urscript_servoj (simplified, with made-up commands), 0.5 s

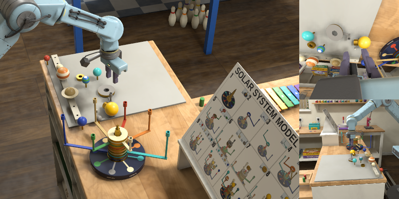R joints -8 42 4 83 -21 65 -25, 636 108 137, -1 0 -100, 35 -94 0, 28. Torso joints 494. Base. Camera 239 -1226 1236, 29 70 -66, 94 -35 4
servoj([-0.1390, 0.7325, 0.0765, 1.4460, -0.3739, 1.1390, -0.4316])
rq_move(156)
set_torso([0.494])
set_base([0.000, 0.000, 0.0000])

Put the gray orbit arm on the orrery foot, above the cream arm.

servoj([-0.1503, 0.8064, 0.0861, 1.4769, -0.3512, 1.0113, -0.3614])
